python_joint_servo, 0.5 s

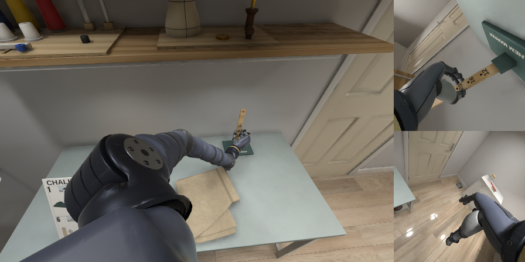R joints 119 66 -75 98 -92 99 -149, 493 -362 1432, 0 0 -100, 100 0 0, 96, tips 15 -12 123, 23 106 124, 6 106 125, -10 39 69, -21 39 64. L joints 40 38 -85 48 -57 -58 60, 644 493 902, 48 88 0, -88 48 -3, 18, tips 14 -30 124, 24 -63 125, 6 -63 125, -10 -44 56, -22 -42 51. Torso joints 846. Base. Head 57 45. Camera 94 68 1561, 38 60 -70, 84 -54 0
right.servo_j([2.085, 1.153, -1.304, 1.708, -1.604, 1.723, -2.595])
right.gripper.move(0.096)
right.move_thumb(0.015, -0.012, 0.123)
right.move_index(0.023, 0.106, 0.124)
right.move_middle(0.006, 0.106, 0.125)
right.move_ring(-0.010, 0.039, 0.069)
right.move_little(-0.021, 0.039, 0.064)
left.servo_j([0.695, 0.658, -1.481, 0.846, -0.987, -1.010, 1.041])
left.gripper.move(0.018)
left.move_thumb(0.014, -0.030, 0.124)
left.move_index(0.024, -0.063, 0.125)
left.move_middle(0.006, -0.063, 0.125)
left.move_ring(-0.010, -0.044, 0.056)
left.move_little(-0.022, -0.042, 0.051)
torso.move(0.846)
base.move(0.000, 0.000, 0.000)
head.move(1.000, 0.781)

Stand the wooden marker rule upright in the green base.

right.servo_j([2.000, 1.210, -1.322, 1.783, -1.636, 1.633, -2.568])
right.gripper.move(0.066)
right.move_thumb(0.015, 0.008, 0.124)
right.move_index(0.024, 0.084, 0.126)
right.move_middle(0.006, 0.087, 0.125)
right.move_ring(-0.010, 0.040, 0.066)
right.move_little(-0.021, 0.039, 0.060)
left.servo_j([0.690, 0.659, -1.479, 0.856, -0.984, -1.016, 1.033])
left.gripper.move(0.023)
left.move_thumb(0.014, -0.027, 0.123)
left.move_index(0.024, -0.066, 0.126)
left.move_middle(0.006, -0.066, 0.125)
left.move_ring(-0.010, -0.043, 0.056)
head.move(0.998, 0.781)
